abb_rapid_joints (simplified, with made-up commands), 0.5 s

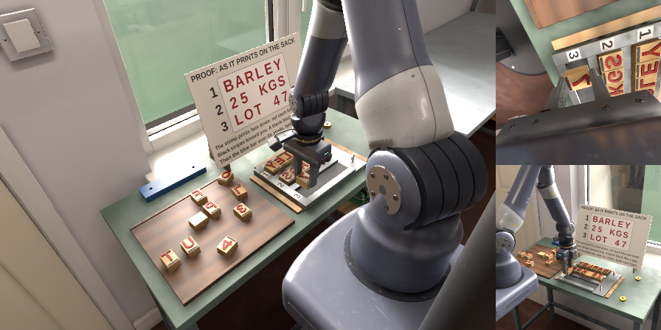R joints 20 41 117 0 22 -111, 356 -110 68, 0 0 -100, 100 1 0, 39. Torso joints 507. Base. Camera -56 364 621, 63 -46 -63, -64 -77 -8
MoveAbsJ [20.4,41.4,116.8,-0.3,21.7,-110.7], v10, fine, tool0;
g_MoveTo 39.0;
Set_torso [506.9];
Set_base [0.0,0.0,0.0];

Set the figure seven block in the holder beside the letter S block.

MoveAbsJ [20.2,46.7,116.2,-0.4,17.1,-109.8], v60, fine, tool0;
g_MoveTo 29.0;
Set_base [0.0,-0.1,0.0];
